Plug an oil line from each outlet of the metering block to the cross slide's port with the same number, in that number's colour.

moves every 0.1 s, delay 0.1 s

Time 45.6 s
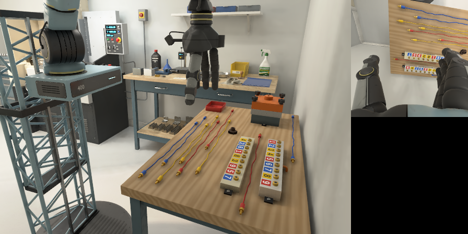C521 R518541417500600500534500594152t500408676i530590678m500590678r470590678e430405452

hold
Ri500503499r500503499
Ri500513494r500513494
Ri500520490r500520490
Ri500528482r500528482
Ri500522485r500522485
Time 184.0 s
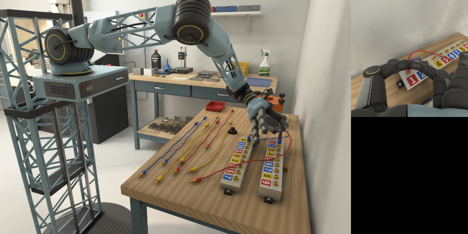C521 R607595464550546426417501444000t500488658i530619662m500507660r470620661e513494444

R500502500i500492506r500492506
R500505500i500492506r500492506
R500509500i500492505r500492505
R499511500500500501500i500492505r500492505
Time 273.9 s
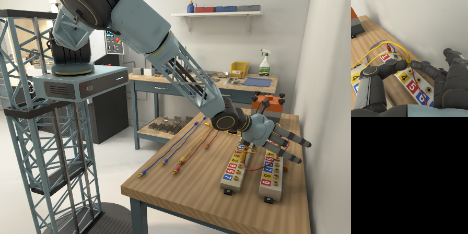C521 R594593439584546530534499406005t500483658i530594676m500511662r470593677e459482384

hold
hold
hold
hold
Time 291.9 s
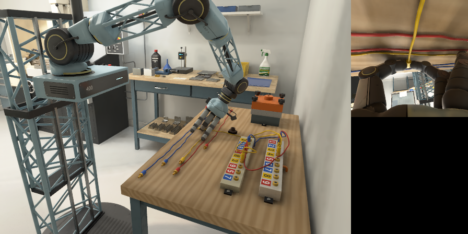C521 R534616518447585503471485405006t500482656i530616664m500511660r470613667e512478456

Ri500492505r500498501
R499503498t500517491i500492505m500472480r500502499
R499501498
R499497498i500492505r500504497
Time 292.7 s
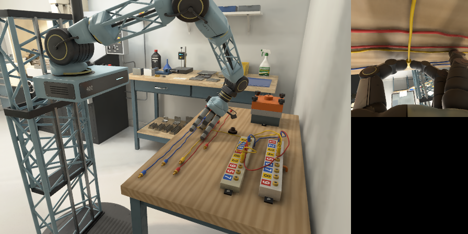C521 R533614517447585502471484406005t500483658i530603673m500511661r470603673e511476455

R500483500t500509496i500495502m500485491e495499486
R500484500t500509495i500498501r500504497e495497488
R500490500r500504497e497496495
Ri500499500
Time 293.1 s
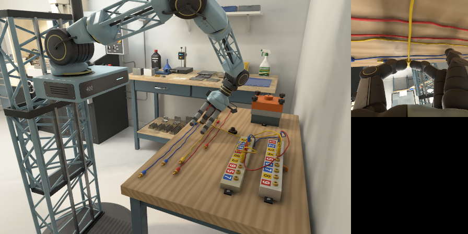C521 R534606517447585502471484406005t500483658i530597676m500511661r470604673e509474451

Ri500499500
hold
R501499500500501500500i500498500r500506496
R506497501500504500500
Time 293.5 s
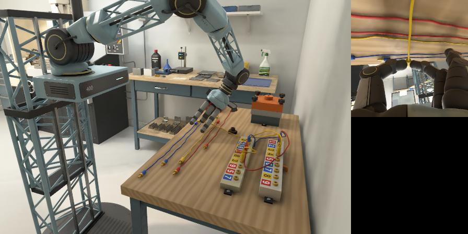C521 R534605517447585502471484406005t500483658i530596676m500511661r470601674e509473451

R512496503500508500500
R517497504500513500500e500510490
R520499505500516500500t500510494i500501500m500483490r500506496e500518482
R520502504500516500500t500512493m500481488e500522479
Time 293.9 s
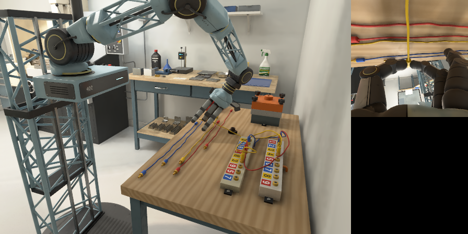C521 R538604519447585508460484410005t500483658i530594676m500511661r470602674e509475449

R518504504500514500500t500514492m500478486e500522482
R511512504501511500500t500515490m500476483e501520488
R503520505501507500500t500515491i500499500e503516496
R494521508t500513492i500498501m500479486r500505497e503510501
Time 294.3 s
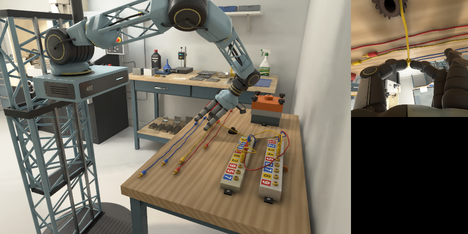C521 R546608521450584520441484421005t500483658i530595676m500511661r470602674e510486442

R486516511t500510494i500497501m500484490r500504498e502506502
R487512510500500499500t500509495i500499501m500485491r500504497
R492509506m500484490
R495507503t500512493i500499501m500481488r500501499
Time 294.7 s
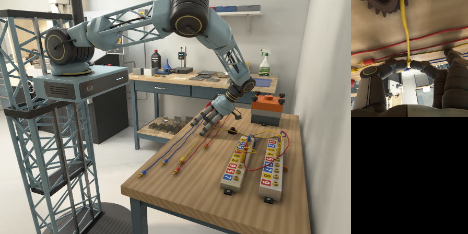C521 R542614525451585520440484421005t500483658i530596675m500511661r470605672e511488444

Rt500513492m500478486r500497502
Rt500515491m500476484r500495503
Rt500517490i500496502m500473481r500496502
Rt500519488m500471478r500499500
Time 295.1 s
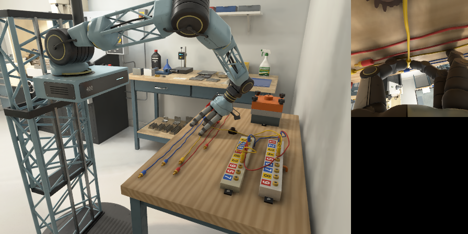C521 R541615525450585518441482421005t500483659i530599675m500511662r470604673e512488445

Rm500470478
R498504499t500513491i500504498m500479484r500507496
Rt500501498i500516490m500497494r500515490
R498504499t500493501i500516490m500510498r500516489
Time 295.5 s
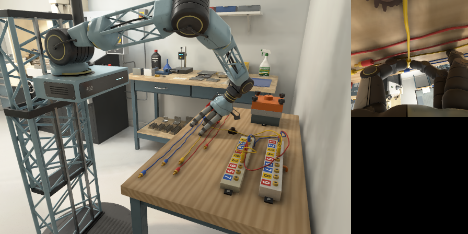C521 R541615526450585518441482421005t500483659i530603672m500511661r470608670e512488445

Rt500491501i500517488m500513499r500514490
Rt500491500i500518486m500513501r500511491
Rt500491500i500511491m500506501
Rt500493500
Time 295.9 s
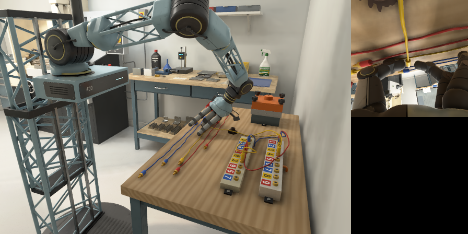C521 R540616525451585520440484421024t500477657i530624657m500523660r470623658e511488443

Ri500501499
R501502500t500495501
R501504500
R500504500t500497502
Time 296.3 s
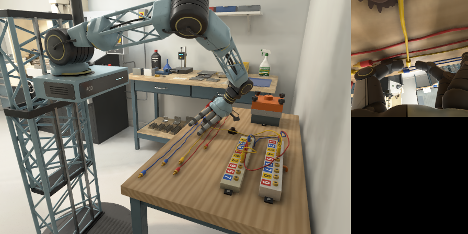C521 R541616525451585521440485421026t500474656i530625656m500523660r470625657e511489443

R500504500
Rt500497503
Rt500497504
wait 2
R500503500t500496504
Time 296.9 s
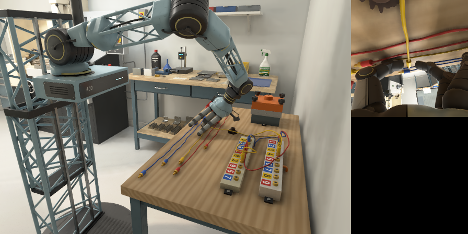C521 R541616525452585521440486421025t500475657i530625656m500523660r470625657e511489443

R499501501
R497499501
R496500502
R496501503t500497503
R497504502t500498502
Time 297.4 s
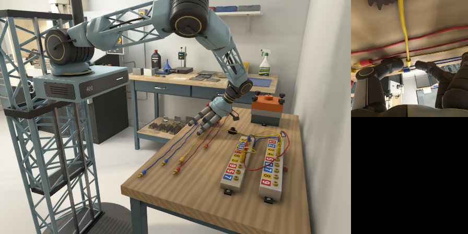C521 R540615526452585521440485422026t500474659i530625656m500523660r470625657e511488443

R498506501
R498507500t500498502
R498506500t500498502
hold
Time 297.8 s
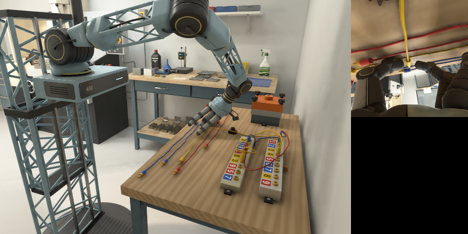C521 R540616526452585522440486422025t500475658i530625656m500523660r470625657e511488443

hold
hold
Rt500499502m500499500
Rt500503501m500495500
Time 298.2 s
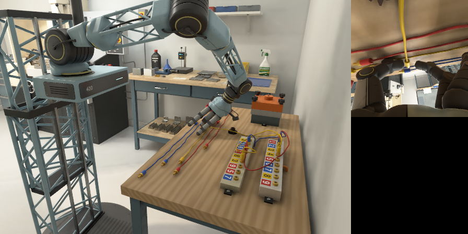C521 R540616526452585522440486422025t500475658i530625656m500523660r470625657e511488443

Rt500504500
Rt500504500m500495500
Rt500504500m500495500
Rt500498501m500495500
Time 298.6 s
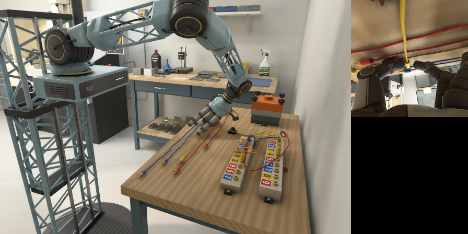C521 R540616527452585522440486421018t500477657i530625656m500518660r470625657e511488443

Rm500495500
Rm500495500
Rm500495500
Rm500495500
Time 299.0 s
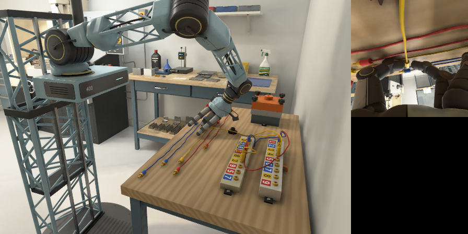C521 R540616526452585522440486421013t500477657i530625656m500513660r470625657e511489443

Rm500495500
Rm500495500
Rm500495500
Rt500503501i500499501m500497498r500499500
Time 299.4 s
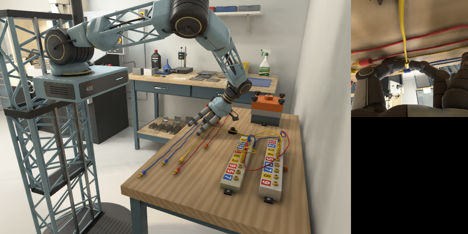C521 R540616526452585521440486421008t500477656i530625656m500507661r470625657e511489443

Rt500510497i500497503m500486491r500496504
Rt500517493i500494505m500477483r500493506
Rt500520491i500493506m500473479r500492506
Ri500492506r500490508
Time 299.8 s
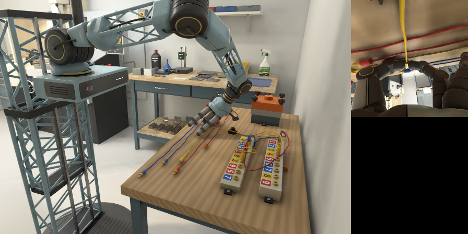C521 R540616527452585521440486421005t500478657i530621660m500506661r470620661e511489443

Rt500520490i500492506m500472478r500493505
Ri500492506m500471478r500497502
Ri500492505r500498501
Ri500492505
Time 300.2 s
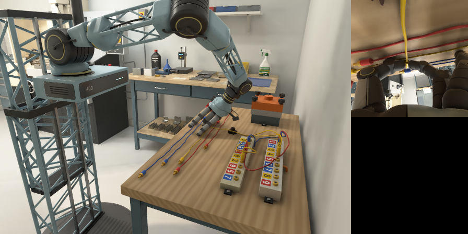C521 R540616527452585521440486421005t500478657i530612667m500507661r470607671e511489443

R498502498t500520490i500492505
R498499499i500492505
R498495499i500492505m500470477
R499490500t500521488i500492505m500469476r500505497
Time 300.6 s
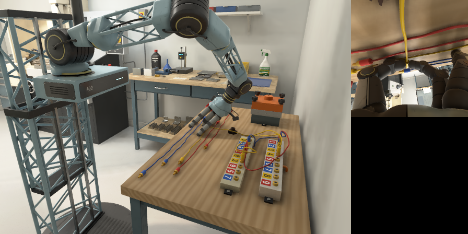C521 R540616526451585521440485421005t500479658i530607670m500507662r470603673e511488443

R500486500t500520488i500491504m500470476
R500484500t500517491i500493503m500474481r500503498
R500483500t500513493i500493503m500479486r500499500
R500483499t500511494i500494502m500482488r500499500
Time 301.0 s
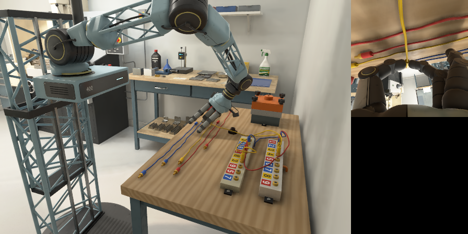C521 R540610526451585521440484422004t500480659i530596676m500507663r470606671e510485443

R500488499i500497501r500499501
Ri500500501r500496502
Ri500502499r500496502
Ri500502499r500499500
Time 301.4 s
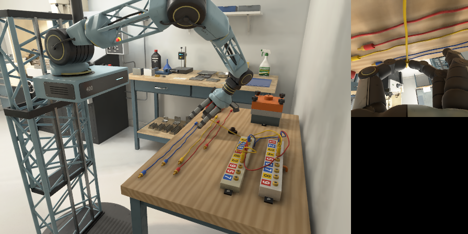C521 R540605526451585521440484421004t500480659i530593677m500507663r470603673e509482442

Rr500499500
R500493499499500498500r500498501
R501485498497500496500
R502476496495500493500r500496502
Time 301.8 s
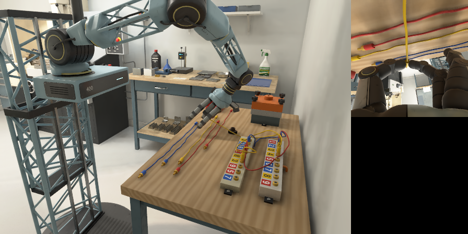C521 R540604526453586520440485422004t500480659i530594676m500507663r470600674e507478442

R504471493494501491500
R506468489492501488500e481449510
R508468486490501486500
R509470486489501485500t500513493i500501500m500480486r500498500
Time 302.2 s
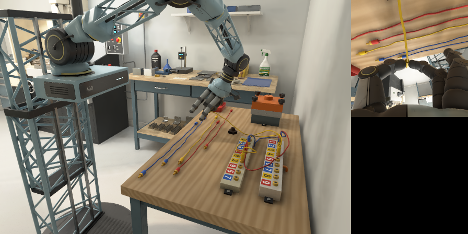C521 R542591522467594511437486424004t500480659i530594676m500507663r470597676e500457446

R510474485488501485500t500514492m500477484
R511477484488501485500t500516490m500475481r500498500
R511479484488501485500t500518489m500472479
R511483483488502485500t500520488m500470476
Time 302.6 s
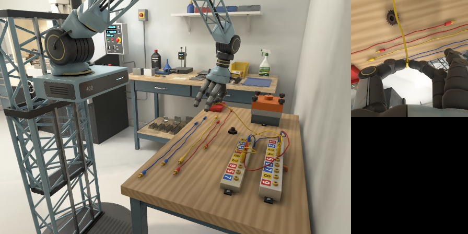C521 R547580515489599495432489427004t500480659i530595676m500507663r470595676e490438455

R511486482488502485500t500520487m500469475
R512488482487502486500
R513490482487502486500
R514493481487502486500
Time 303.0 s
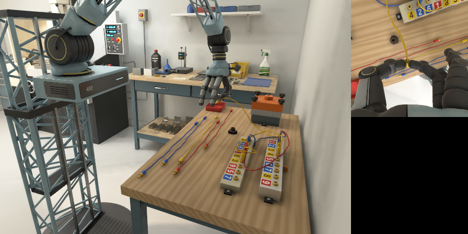C521 R552575508507598480428491431004t500480659i530595676m500507663r470594676e485429464

R513496479486502486500
R514499479486502486500
R515500480486503486500
R515502479486503486500
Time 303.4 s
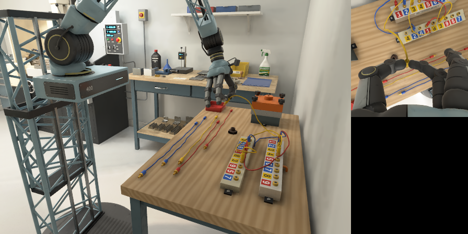C521 R560572498527587459424494435004t500480659i530595676m500507663r470594676e483425479

R516504478486503487500
R516507476485503487500
R517509476485503487500
R518514476485503487500
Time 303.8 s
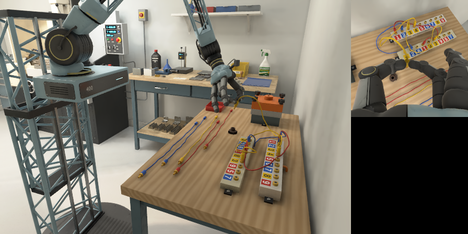C521 R567574488540571442420496440004t500480659i530595676m500507663r470595676e489431488

R518519475485503487500
R516526479487502489500
R511530484489502491500
R507531489493502494500
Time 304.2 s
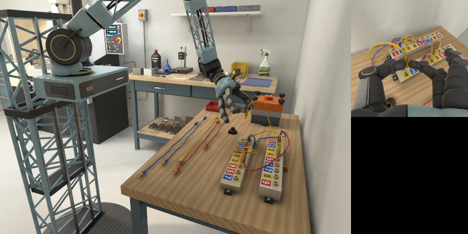C521 R574582478548551429418498443004t500480659i530595676m500507663r470595676e501446495

R504530494
R502524496t500518489i500498501m500472479r500499501
R499518498499500500500t500515491m500476482r500498501
R499510500t500512493i500496501m500481487r500496502
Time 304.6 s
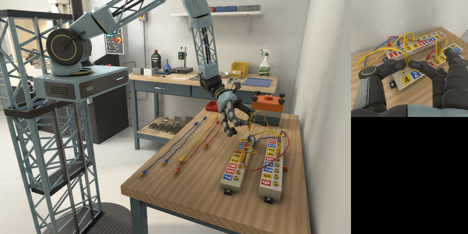C521 R576592475549546426417499445004t500480659i530595676m500507663r470595676e506455496

R500504500t500511494i500498500m500482489r500498501
Ri500500499r500501500
Ri500502499
R500500500
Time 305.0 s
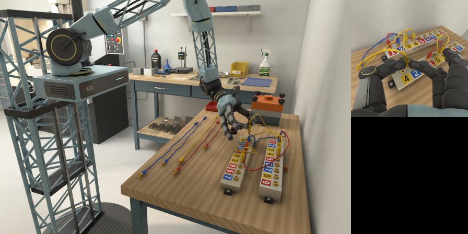C521 R576595475549545425417499445004t500480659i530592677m500507663r470594677e507457497

hold
hold
hold
R501502503
R503504505500500499500
